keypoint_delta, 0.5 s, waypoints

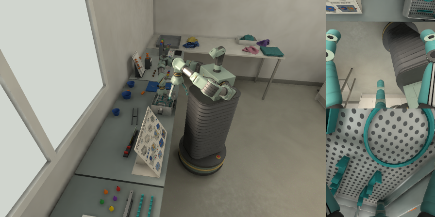R 6 1091 1476, 1 100 -1, -98 1 20, 142, tips 0 -102 130, 95 55 130, -94 54 132. L 114 800 1194, 0 100 0, -37 0 93, 142, tips 0 82 147, 71 -41 147, -71 -41 147. Base. Camera 1143, 1 63 78, 100 -2 0

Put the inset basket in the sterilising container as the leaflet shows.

R500517500500499500500500500t500468466i505514481m494515480 L500500500 B500500500
